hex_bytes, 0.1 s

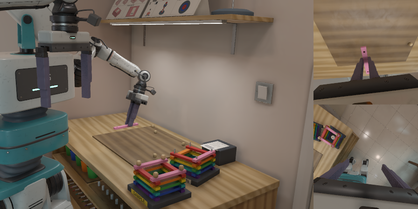R -224 166 765, 0 100 0, -49 0 -87, 128. L -130 459 1523, -27 94 -20, 63 1 -78, 17. Base. Camera 572, 1 23 97, 100 -3 0

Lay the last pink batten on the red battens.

8008008008008008000007F59277B97EB7FF7E2FFF800800800
